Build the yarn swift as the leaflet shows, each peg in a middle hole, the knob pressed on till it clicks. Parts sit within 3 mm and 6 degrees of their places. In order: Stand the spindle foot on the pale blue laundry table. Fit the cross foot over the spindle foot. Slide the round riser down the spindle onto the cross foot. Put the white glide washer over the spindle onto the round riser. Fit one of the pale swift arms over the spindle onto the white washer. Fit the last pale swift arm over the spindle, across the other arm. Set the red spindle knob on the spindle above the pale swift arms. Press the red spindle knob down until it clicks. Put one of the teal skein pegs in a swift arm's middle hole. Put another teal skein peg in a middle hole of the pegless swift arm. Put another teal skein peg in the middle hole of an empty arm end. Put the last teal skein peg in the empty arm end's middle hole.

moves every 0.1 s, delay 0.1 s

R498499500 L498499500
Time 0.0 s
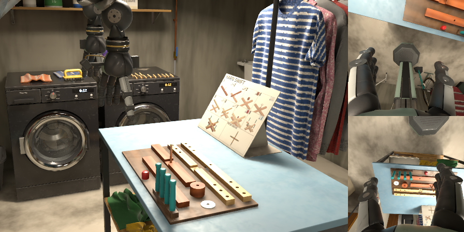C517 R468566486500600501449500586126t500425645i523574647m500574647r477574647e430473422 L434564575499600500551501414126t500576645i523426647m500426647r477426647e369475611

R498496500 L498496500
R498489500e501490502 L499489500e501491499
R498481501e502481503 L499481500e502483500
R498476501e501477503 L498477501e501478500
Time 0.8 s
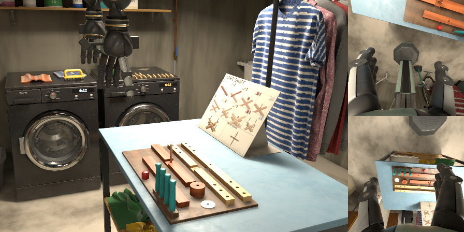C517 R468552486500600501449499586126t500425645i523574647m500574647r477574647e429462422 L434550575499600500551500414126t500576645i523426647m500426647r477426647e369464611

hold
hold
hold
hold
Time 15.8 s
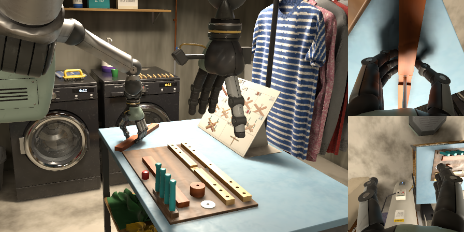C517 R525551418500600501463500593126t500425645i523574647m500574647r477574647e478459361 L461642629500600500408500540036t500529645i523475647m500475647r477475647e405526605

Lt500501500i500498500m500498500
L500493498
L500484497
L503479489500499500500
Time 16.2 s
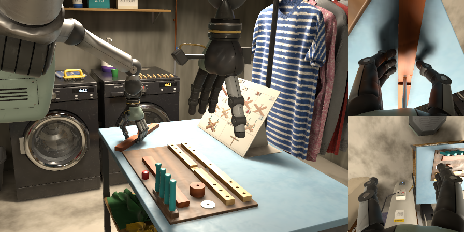C517 R525551418500600501463500593126t500425645i523574647m500574647r477574647e478459361 L461641629500600500408500539044t500532645i523470647m500471647r477470647e405526605

L508480475500496500500
L513484464500492500500
L515489459500487500500
L516494456500484500500
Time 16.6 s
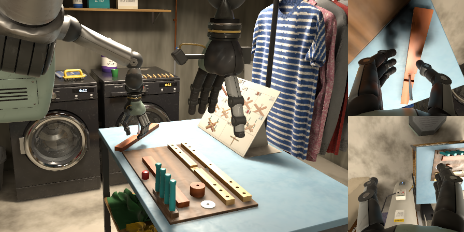C517 R525551418501600501463500593126t500425645i523574647m500574647r477574647e478459361 L465633619501600500406501533044t500532645i523470647m500471647r477470647e402523605

L516497454499484500500e515501499
L517498452499485500500
L517497451500485500500
L517498451500485500500
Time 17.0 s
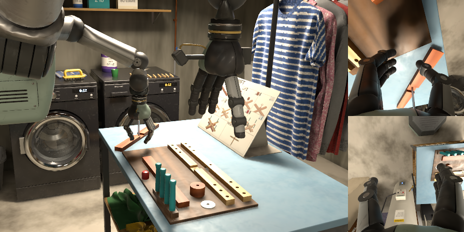C517 R525551418500600501463499593126t500425645i523574647m500574647r477574647e478460361 L471631600500600500401500510044t500532645i523470647m500471647r477470647e406524605

L517499451500485500500
L517499451500486500500e527505493
L517498451499486499500e530504491
L517499452499485499500e532505489
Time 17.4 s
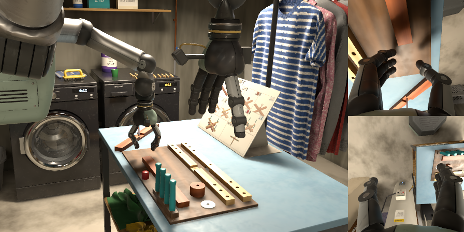C517 R526551418501600501463500593126t500425645i523574647m500574647r477574647e478459361 L478631578500600500401500488044t500532645i523470647m500471647r477470647e417526602

L516499454500486500500
L514498459500488500500
L510498471500491500500
L505499483500495500500
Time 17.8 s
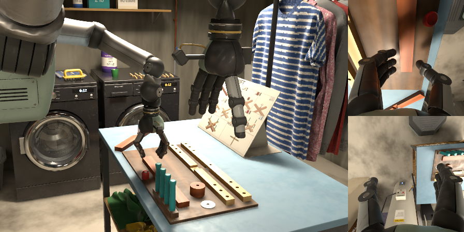C517 R526551418500600501463499593126t500425645i523574647m500574647r477574647e478459361 L485631558500600500405500468044t500532645i523470647m500471647r477470647e430529597

L501499493
hold
hold
hold
